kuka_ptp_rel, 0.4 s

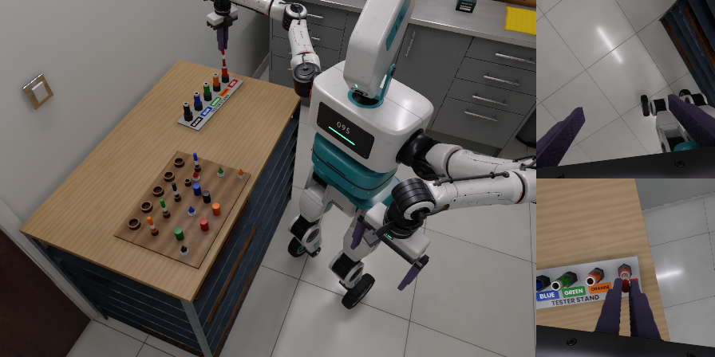R joints 76 131 -73 68 -86 94 -155, -4 -784 190, 1 -10 -99, -100 -7 0, 11. L joints -17 130 35 103 130 -93 32, 388 327 308, 0 0 -100, 0 -100 0, 128. Torso joints 382. Base. Camera 865 448 1129, -43 -46 -78, -74 67 1

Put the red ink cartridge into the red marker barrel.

R: PTP_REL {A1 2.14, A2 0.00, A3 -4.19, A4 0.87, A5 -0.23, A6 -2.81, A7 0.35}
R: GRIP(0.3)
L: PTP_REL {A1 -0.06, A2 0.34, A3 0.17, A4 0.01, A5 0.19, A6 0.04, A7 0.22}
